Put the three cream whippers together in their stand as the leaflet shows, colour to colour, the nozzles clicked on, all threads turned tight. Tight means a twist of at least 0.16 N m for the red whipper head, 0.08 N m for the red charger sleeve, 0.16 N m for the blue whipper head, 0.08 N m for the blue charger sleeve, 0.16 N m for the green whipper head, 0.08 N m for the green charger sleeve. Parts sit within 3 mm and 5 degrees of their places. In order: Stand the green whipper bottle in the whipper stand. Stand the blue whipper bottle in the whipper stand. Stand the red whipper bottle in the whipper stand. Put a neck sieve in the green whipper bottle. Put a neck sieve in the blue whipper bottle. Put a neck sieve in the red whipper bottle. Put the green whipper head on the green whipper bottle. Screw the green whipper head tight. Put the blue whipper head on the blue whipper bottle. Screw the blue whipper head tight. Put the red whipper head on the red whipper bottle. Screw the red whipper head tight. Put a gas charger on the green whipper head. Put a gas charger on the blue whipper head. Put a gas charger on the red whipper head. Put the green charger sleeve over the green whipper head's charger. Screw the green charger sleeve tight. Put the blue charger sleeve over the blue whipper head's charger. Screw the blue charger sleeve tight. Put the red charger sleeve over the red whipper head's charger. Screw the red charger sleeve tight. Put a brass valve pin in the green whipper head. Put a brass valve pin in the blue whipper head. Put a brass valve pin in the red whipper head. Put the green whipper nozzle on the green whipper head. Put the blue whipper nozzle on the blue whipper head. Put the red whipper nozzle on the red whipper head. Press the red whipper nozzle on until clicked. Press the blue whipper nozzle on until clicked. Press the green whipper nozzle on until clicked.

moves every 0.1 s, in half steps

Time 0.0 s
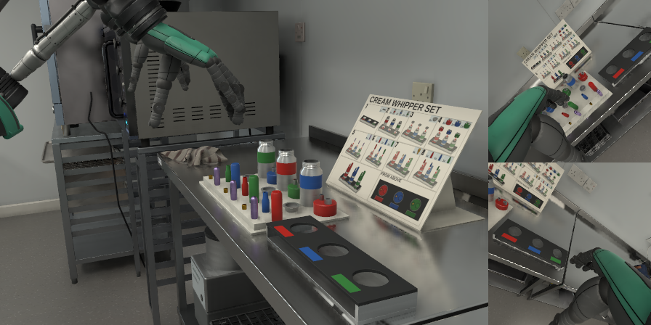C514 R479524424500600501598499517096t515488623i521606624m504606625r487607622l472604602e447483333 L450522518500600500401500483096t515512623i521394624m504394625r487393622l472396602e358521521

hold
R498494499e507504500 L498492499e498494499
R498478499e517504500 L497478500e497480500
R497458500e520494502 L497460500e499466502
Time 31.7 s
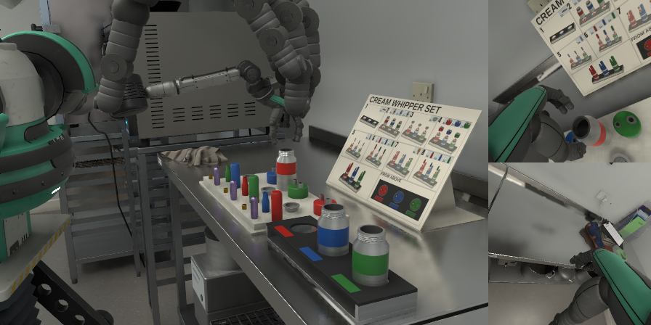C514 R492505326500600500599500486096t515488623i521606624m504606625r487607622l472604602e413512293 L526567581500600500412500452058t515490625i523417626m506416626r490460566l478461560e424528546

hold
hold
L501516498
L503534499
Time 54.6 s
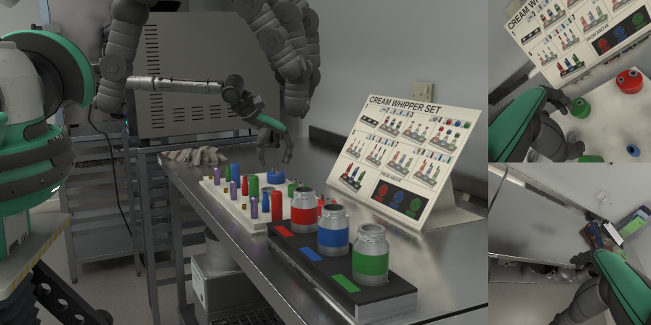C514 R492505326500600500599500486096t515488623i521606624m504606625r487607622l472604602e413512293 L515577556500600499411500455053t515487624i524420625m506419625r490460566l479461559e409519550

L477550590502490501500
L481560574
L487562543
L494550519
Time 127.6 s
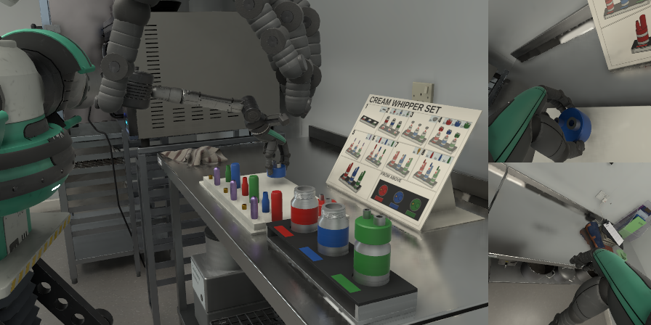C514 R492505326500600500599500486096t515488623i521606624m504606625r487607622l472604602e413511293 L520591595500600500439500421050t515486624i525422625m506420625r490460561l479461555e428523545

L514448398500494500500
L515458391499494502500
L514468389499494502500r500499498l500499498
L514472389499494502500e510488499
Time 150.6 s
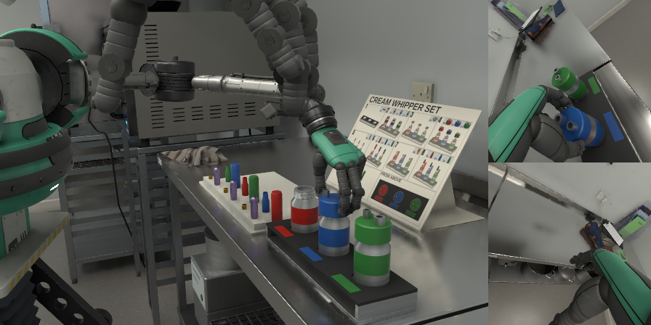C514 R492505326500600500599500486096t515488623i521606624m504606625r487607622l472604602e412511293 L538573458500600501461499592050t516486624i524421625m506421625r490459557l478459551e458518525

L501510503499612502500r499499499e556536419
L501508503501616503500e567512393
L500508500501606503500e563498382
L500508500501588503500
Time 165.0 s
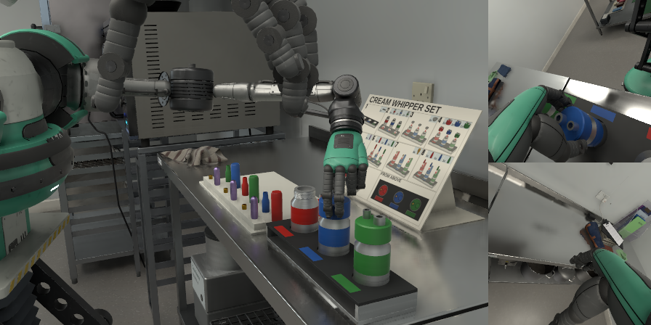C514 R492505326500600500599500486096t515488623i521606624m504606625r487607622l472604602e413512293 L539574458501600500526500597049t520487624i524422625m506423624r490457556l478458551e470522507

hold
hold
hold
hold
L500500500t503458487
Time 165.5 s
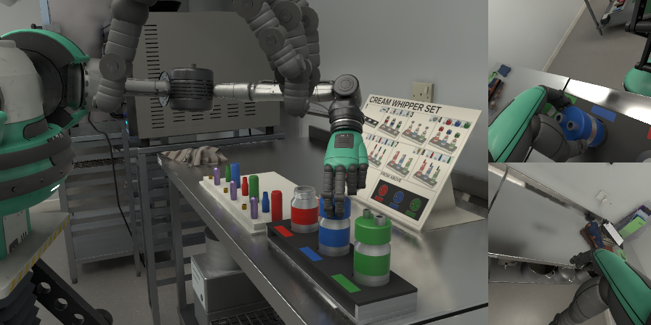C514 R492505326500600500599500486096t515488623i521606624m504606625r487607622l472604602e413512293 L539574458501600500526500597049t520486624i524422625m505423624r490457556l478458551e470522507

hold
hold
hold
L500502500t501472494i498514498m500512497
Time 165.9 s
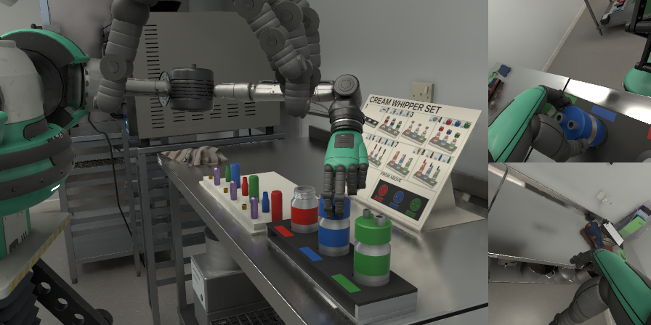C514 R492505326500600500599500486096t515488623i521606624m504606625r487607622l472604602e413512293 L539574458501600500526500597049t522486624i524421625m505423624r490457556l478458551e470522507

L500504500t500493500i500503500m500503500
L500506500t500501500i500499500m500499500
Lt499501500i500499500m500498500
Lt499501500i500498500m500498500
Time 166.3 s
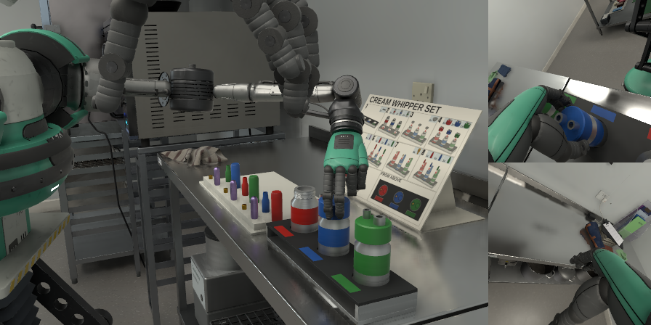C514 R492505326500600500599500486096t515488623i521606624m504606625r487607622l472604602e413512293 L539575458501600500526500597053t522489624i525420625m505421624r490457556l478458551e470522507

L499498502t499501500i500498500m500498500
L499474502t498507500i500493500m500493501r500501502l500501501
L499444502t496507500i499491500m501491501r500503503l501503503
L499414502t495505500i499494500r500502506l500501504
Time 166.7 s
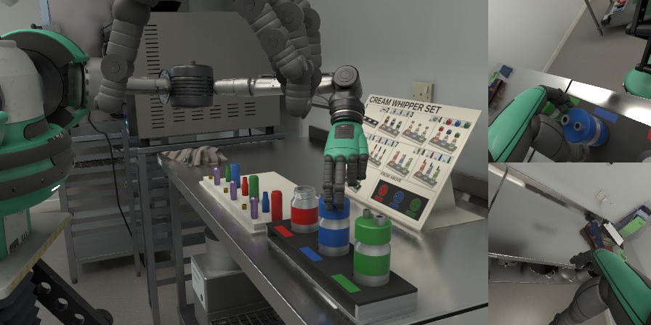C514 R492505326500600500599500486096t515488623i521606624m504606625r487607622l472604602e413512293 L539568458501600500526500597067t519495625i524412625m506414625r490459558l478460553e470521507

L501402507500496500500t496500500i499499500m501497500r500501504l501501503
L503418523500478500500t497499500r500500503l501500506e493462526
L504452539499456502500t498498500r500500502
L504488555499438502500t499499500i500501500r500500502
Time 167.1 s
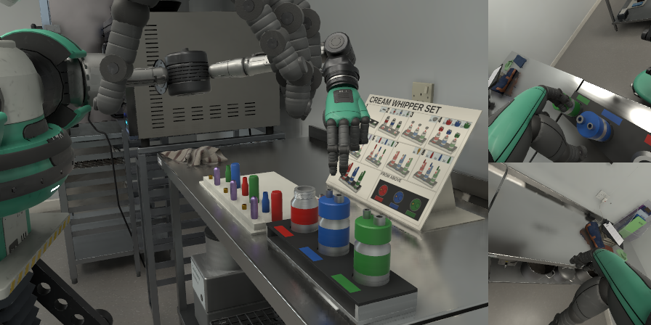C514 R492506325500600500599500486096t515488623i521606624m504606625r487607622l472604602e413512293 L539554463501600500506500600067t515494624i523412625m506412625r490460562l479461559e467514513

L504510562499428502500r500500502
L506522567500426500500r500500502
L507526566500424500500r500500502e439500569
L505526565500424500500r500500502e438494562
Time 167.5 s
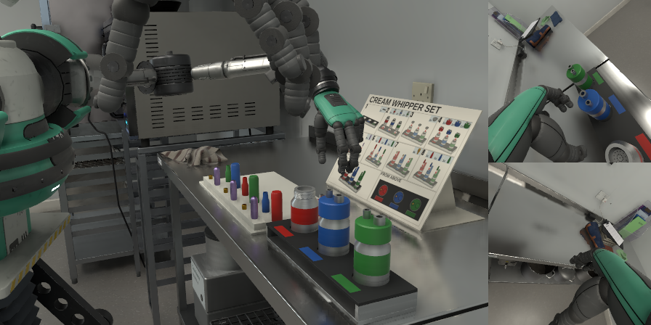C514 R492505326500600500599500486096t515488623i521606624m504606625r487607622l472604602e413512293 L541559477500600500455500590066t515494624i524413625m506412625r490460565l479461559e456515528

L505526565500424500500e444494551
L506526567498424499500e452496542
L508526568498424499500
L506528567499424502500
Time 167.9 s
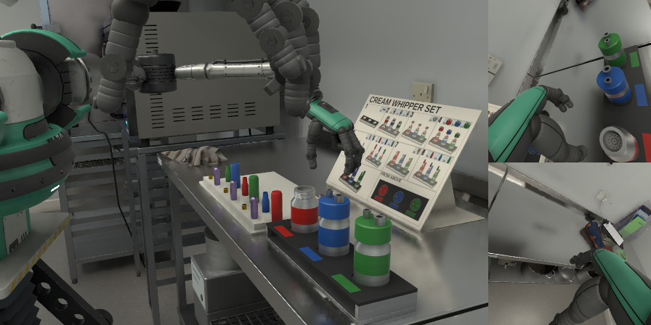C514 R492505326500600500599500486096t515488623i521606624m504606625r487607622l472604602e413512293 L542564490501600500417501555066t515494624i524413625m506412625r490460566l479460559e446514537

L507528566499424502500
L507526566500424500500
L507526566500424500500
L506526567500424500500
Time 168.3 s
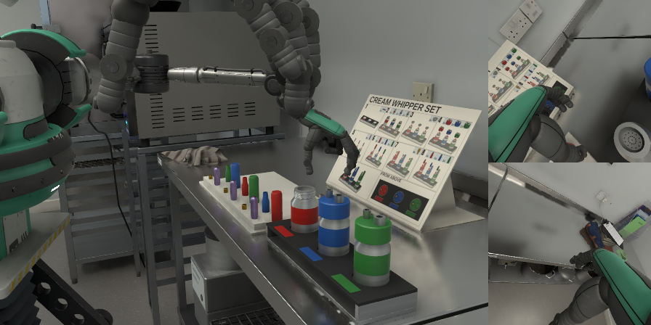C514 R492505326500600500599500486096t515488623i521606624m504606625r487607622l472604602e413512293 L543569503500600500400500506066t515494624i524413625m506412625r490460566l479460559e441514540

L508526568500424500500e506498497
L508526568500424500500
L507526566502424501500
L506530563501422503500
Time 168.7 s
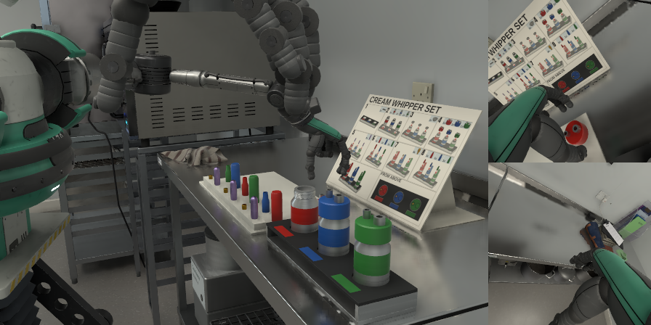C514 R492505326500600500599500486096t515488623i521606624m504606625r487607622l472604602e413512293 L544575517500600500410500456066t515494624i524413625m506412625r490460566l479460559e443515539

L507532561500424500500
L507538554500432500500
L504548546502446501500e532512475
L501550530502468501500
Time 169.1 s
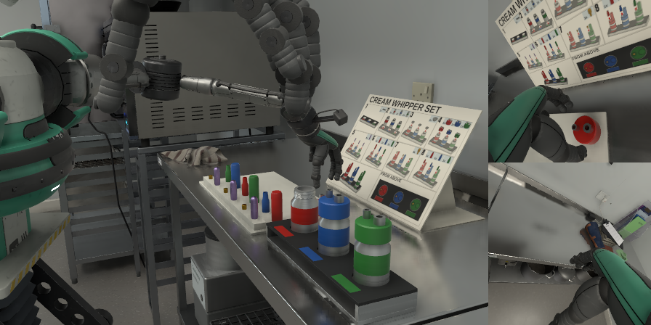C514 R492505326500600500599500486096t515488623i521606624m504606625r487607622l472604602e413512293 L546583527500600500437500422066t515494624i524413625m506412625r490460566l479460559e449517534

L500546516
L500530504500498500500
L500510500
hold
hold
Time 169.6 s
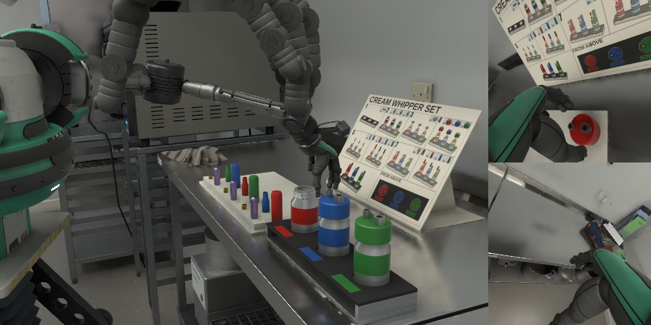C514 R492505326500600500599500486096t515488623i521606624m504606625r487607622l472604602e412511293 L546588528500600500439500421066t515494624i524413625m506412625r490460566l479460559e450519533

L500514500
L500528500
L498540499
L500538500
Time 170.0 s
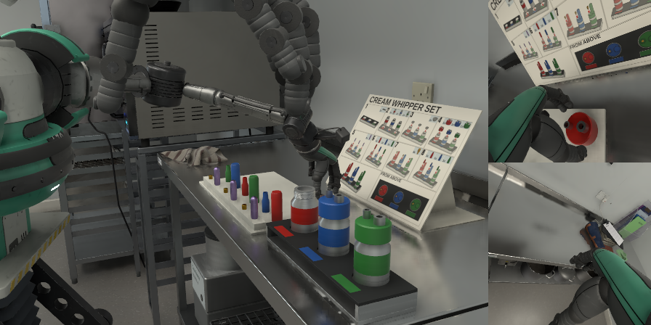C514 R492505326500600500599500486096t515488623i521606624m504606625r487607622l472604602e412511293 L546593528500600500439500421066t515494624i524413625m506412625r490460566l479460559e451521532

L500536500
L500528500
L498518499
hold
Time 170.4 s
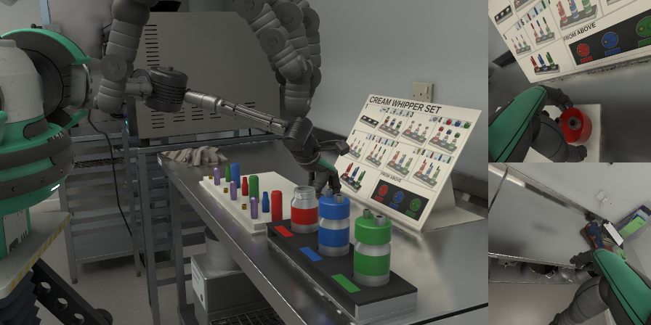C514 R492505326500600500599500486096t515488623i521606624m504606625r487607622l472604602e412511293 L545599528500600500439500421066t515494624i524413625m506412625r490460566l479460559e451524531

hold
hold
Lt500495500i500505500m500505500
hold
Li500505500m500505500
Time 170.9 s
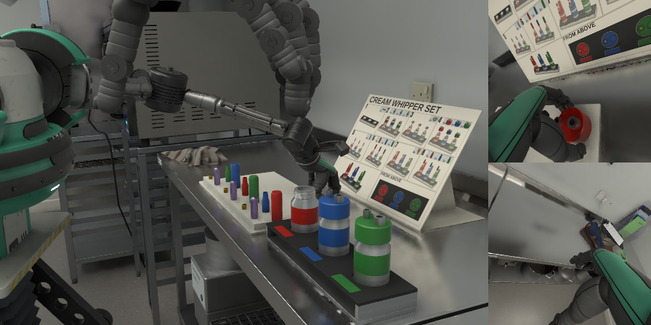C514 R492505326500600500599500486096t515488623i521606624m504606625r487607622l472604602e412511293 L545599528500600500439500421058t515490625i523417625m506416625r490460566l479460559e451524531

Lt500496500i500505500m500505500
Lt500496500i500505500m500505500
Lt500496500i500505500m500505500
Lt500495500i500502500m500502500
Lt501484498i499506499m500506499r500500498l500500498
Lt502473495i499512498m500511497r500500497
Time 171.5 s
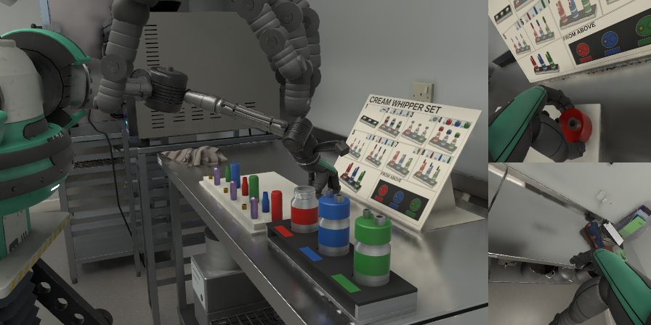C514 R492506326500600500599500486096t515488623i521606624m504606625r487607622l472604602e412511293 L545599528500600500439500421052t515487624i524420625m506420625r490460565l479460558e451524531

L500494500t502471494i499513498m500513497l501500497
L499472497t502470493i499516497m500515496r500500497
L498442492r500500497l501499498e498474508
L490416474500498500500l500500498e490464513
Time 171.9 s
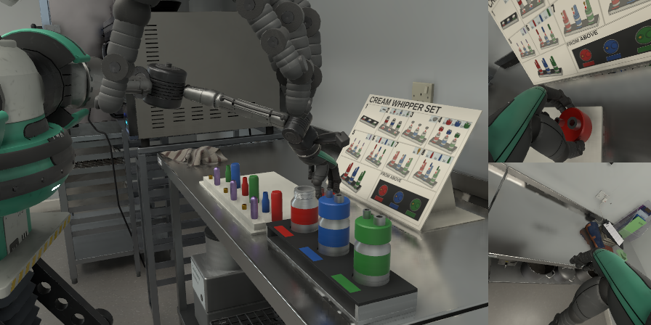C514 R492505326500600500599500486096t515488623i521606624m504606625r487607622l472604602e413511293 L545592527500600500439500421050t516486624i524421625m507420625r490460561l479460556e451522532

L479404452500494500500m499515496r500500497l500500498e491462511
L470408431500488500500
L467416420502482501500r500499497l500499498
L462428412501480503500
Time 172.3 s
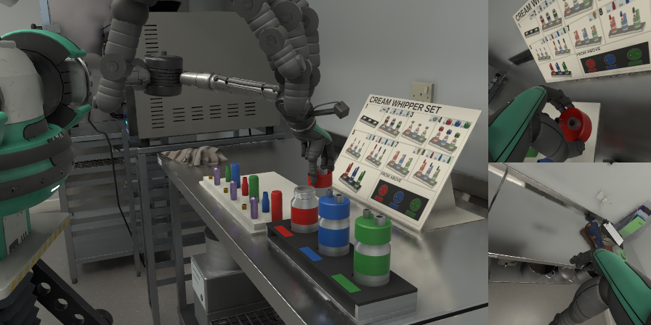C514 R492505326500600500599500486096t515488623i521606624m504606625r487607622l472604602e413512293 L539574514500600501447501415050t516486624i524421625m506421625r490459558l479460553e450515533

L460434407499482502500
L459438404499480502500i498516498r500499498l500499498e529474473
L460444404499478502500
L463462411501482503500
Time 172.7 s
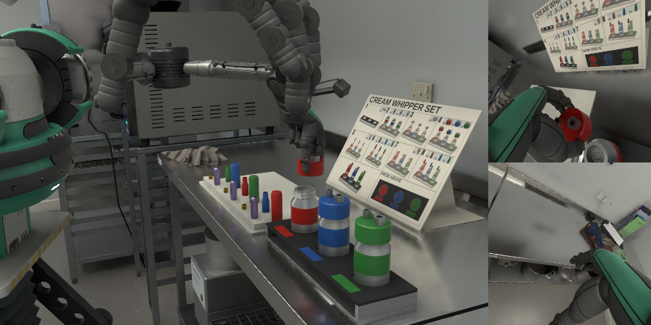C514 R492505326500600500599500486096t515488623i521606624m504606625r487607622l472604602e412511293 L531563495500600500459500409050t516486624i524421625m506421625r490458556l478458551e455511529

L468486422501488503500r499498499
L480514450
L490532476
L496528495
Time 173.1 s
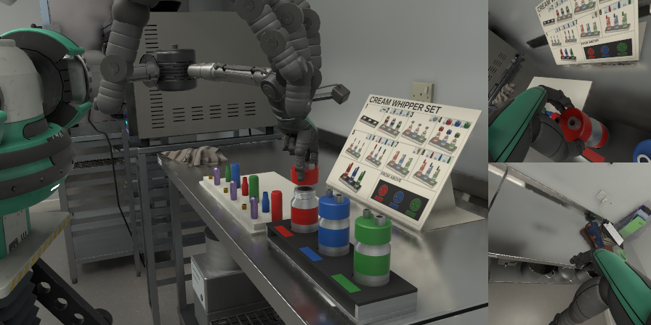C514 R492506326500600500599500486096t515488623i521606624m504606625r487607622l472604602e412511293 L528566486499600501462500407050t516486624i524421625m506421625r490457556l478458551e459512524

L498512499
L500500500
hold
hold
L499500502498498499500
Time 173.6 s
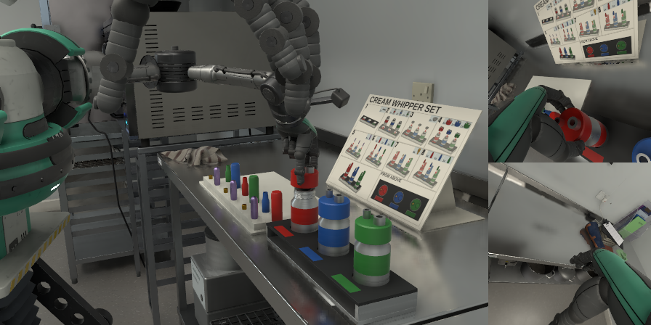C514 R492506326500600500599500486096t515488623i521606624m504606625r487607622l472604602e412511293 L528567486499600501462500407050t516486624i524421625m506421625r490457556l478458551e459513524

L501506503
L499510502
L500512500
L500510500501500498500
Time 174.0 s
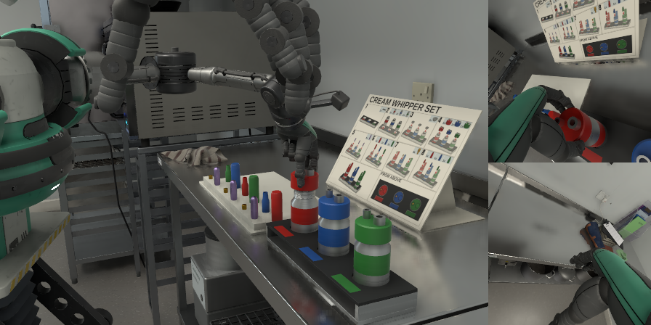C514 R492505326500600500599500486096t515488623i521606624m504606625r487607622l472604602e412511293 L528568486499600500463499407050t516486624i524421625m506421625r490457556l478458551e459514524

L500512500
L498512499
L499512502
L500508500
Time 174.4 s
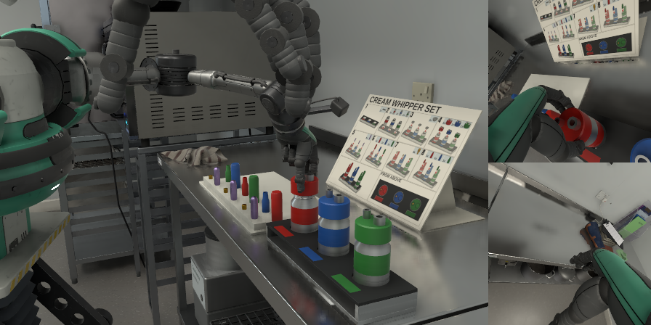C514 R492506326500600500599500486096t515488623i521606624m504606625r487607622l472604602e412511293 L528571486500600500463500407050t516486624i524421625m506421625r490457556l478458551e459515524

hold
L500498500
hold
Lt501471493m501515496
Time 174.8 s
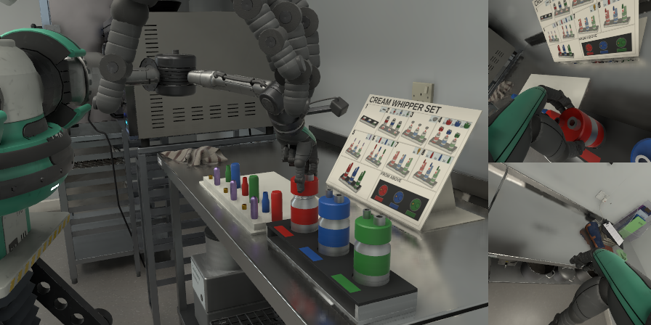C514 R492506326500600500599500486096t515488623i521606624m504606625r487607622l472604602e412511293 L528571486500600500463500407050t516486624i524421625m505421625r490457556l478458551e459515524

hold
hold
hold
L500502500499522502500
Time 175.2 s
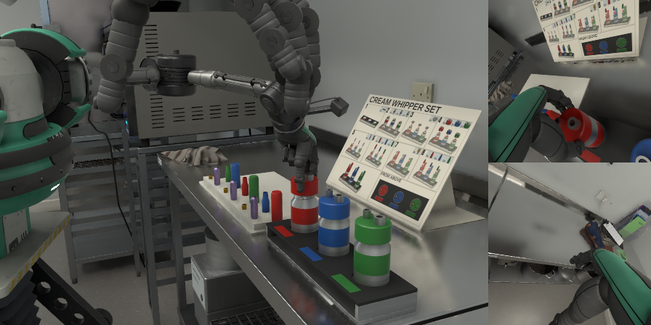C514 R492505326500600500599500486096t515488623i521606624m504606625r487607622l472604602e412511293 L528571487500600500463500407050t515486624i524421625m507421625r490457556l478458551e459515524

L500506500499550502500
L498508499499582502500
L498512499500602500500e430496564
L498512499500616500500e421496564
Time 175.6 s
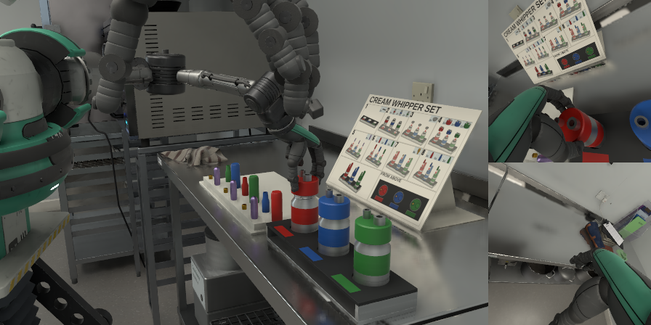C514 R492505326500600500599500486096t515488623i521606624m504606625r487607622l472604602e412511293 L528571486500600500424500435050t514486624i524421625m507421625r490457556l478458551e451514533

L498512499499618502500e420500556
L498512499499616502500e429502545
L498512499499610502500e446500532
L497512501499604502500
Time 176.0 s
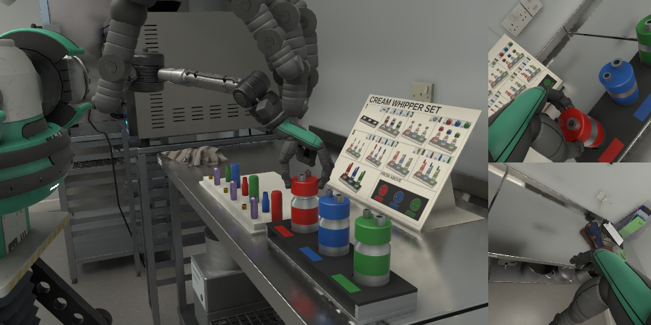C514 R492506326500600500599500486096t515488623i521606624m504606625r487607622l472604602e412511293 L527571486499600500400499508050t514486624i524421625m507421625r490457556l478458551e437513542

L499512502499596502500t504470494m500515497
L499512502499592502500
L500512500499592502500
L500512500499596502500
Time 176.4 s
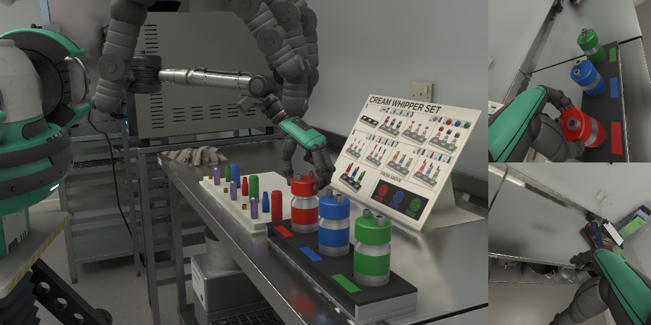C514 R492505326500600500599500486096t515488623i521606624m504606625r487607622l472604602e412511293 L528571486500600501425499566050t515486624i524422625m507421625r490457556l478458551e437515542

L497512501499602502500
L497512501499610502500e566516456
L498512499499618502500e582512438
L500512500501620503500e590510420
